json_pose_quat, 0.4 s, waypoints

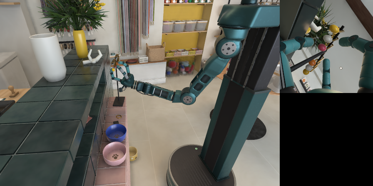R 594 -281 288, 54 -18 82, -78 26 57, 60, tips 0 -38 145, 33 19 145, -33 19 145. Camera 686 635 642, -22 -83 -52, -97 26 0
{"arm": {"position": [0.594, -0.281, 0.288], "rotation": [0.774, 0.244, 0.175, 0.558], "gripper": 0.060, "thumb": [0.000, -0.038, 0.145], "index": [0.033, 0.019, 0.145], "middle": [-0.033, 0.019, 0.145]}}

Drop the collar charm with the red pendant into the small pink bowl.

{"arm": {"position": [0.594, -0.282, 0.302], "rotation": [0.771, 0.243, 0.177, 0.561], "gripper": 0.046, "thumb": [0.000, -0.028, 0.137], "index": [0.026, 0.015, 0.137], "middle": [-0.026, 0.015, 0.137]}}
